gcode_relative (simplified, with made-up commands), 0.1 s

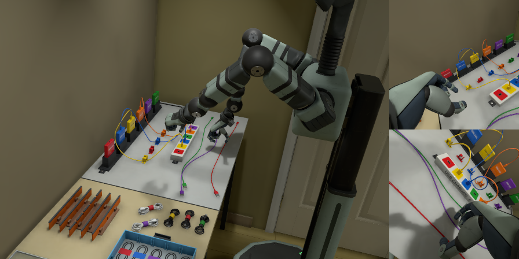R 422 -128 47, -29 2 -96, 95 -7 -29, 30, tips 13 6 96, 14 61 92, 5 37 63, -9 34 56. L 558 155 223, -1 -45 -89, -100 0 1, 13, tips 13 -21 104, 13 -58 105, 5 -37 63, -8 -34 56. Base. Camera 216 1481 945, 18 -87 -46, -96 -25 10

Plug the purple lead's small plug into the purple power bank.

T1 G91 G1 X2.0 Y1.9 Z1.1 A-0.8 B-0.5 C-0.6 S20.4
T1 M100 (thumb) 1.4 2.8 0.0
T1 M100 (index) 0.3 1.9 -0.1
T2 G91 G1 X0.0 Y0.0 Z0.0 A0.0 B0.0 C0.0 S13.6
